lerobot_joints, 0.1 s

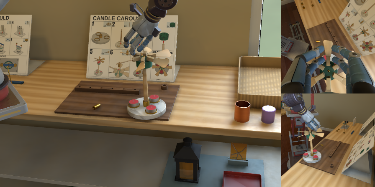R joints 8 46 94 -145 -65 129, 689 55 263, -21 55 -80, 93 36 0, 18, tips 18 -17 146, 18 17 147, -18 18 147, -18 -18 147. Torso joints 599. Base. Camera 59 -1078 731, 44 77 -45, 85 -52 -7
{"j1.pos": 7.9, "j2.pos": 46.0, "j3.pos": 93.7, "j4.pos": -145.0, "j5.pos": -64.8, "j6.pos": 128.7, "grip.pos": 14, "thumb_x.pos": 18.5, "thumb_y.pos": -17.1, "thumb_z.pos": 146.3, "index_x.pos": 18.4, "index_y.pos": 16.9, "index_z.pos": 146.8, "middle_x.pos": -18.4, "middle_y.pos": 18.4, "middle_z.pos": 147.0, "ring_x.pos": -18.4, "ring_y.pos": -18.0, "ring_z.pos": 146.8, "t1.pos": 599.5, "forward.pos": 0.0, "left.pos": 0.0, "turn_left.pos": 0.0}

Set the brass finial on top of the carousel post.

{"j1.pos": 8.8, "j2.pos": 42.9, "j3.pos": 95.9, "j4.pos": -141.8, "j5.pos": -66.0, "j6.pos": 129.0, "grip.pos": 26, "thumb_x.pos": 18.5, "thumb_y.pos": -25.1, "thumb_z.pos": 147.3, "index_x.pos": 18.4, "index_y.pos": 24.9, "index_z.pos": 146.9, "middle_x.pos": -18.4, "middle_y.pos": 25.4, "middle_z.pos": 147.0, "ring_x.pos": -18.4, "ring_y.pos": -24.9, "ring_z.pos": 146.8, "t1.pos": 599.5, "forward.pos": 0.0, "left.pos": 0.0, "turn_left.pos": 0.0}
